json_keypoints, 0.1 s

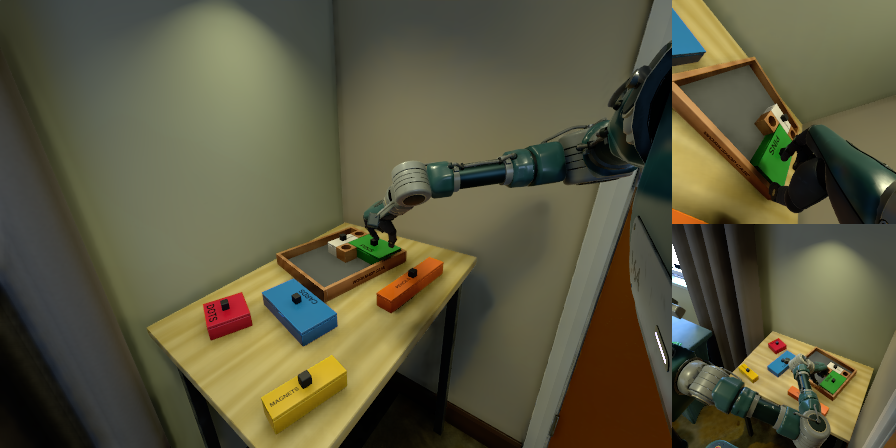R 487 -416 862, -2 -35 -94, 97 -24 7, 20, tips 15 22 124, 15 71 125, 7 43 74, -10 40 66, -22 40 58. Base. Camera 164 218 1211, 55 -74 -39, -81 -58 -6
{"arm": {"points": [490.1, -374.0, 974.6, 467.9, -411.5, 861.0, 506.9, -421.0, 863.7], "thumb": [15.2, 22.0, 124.2], "index": [15.3, 71.2, 124.9], "middle": [6.5, 43.3, 73.6], "ring": [-9.7, 40.0, 65.9], "little": [-21.6, 39.8, 58.2]}, "base": [0.0, 0.0, 0.000]}

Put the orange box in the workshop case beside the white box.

{"arm": {"points": [435.6, -360.1, 967.4, 413.1, -397.0, 853.6, 452.0, -405.8, 855.8], "thumb": [15.5, 21.9, 124.2], "index": [15.2, 71.0, 124.9], "middle": [6.5, 43.4, 73.7], "ring": [-9.8, 40.0, 66.1], "little": [-20.9, 39.9, 58.8]}, "base": [0.2, 0.2, 0.000]}
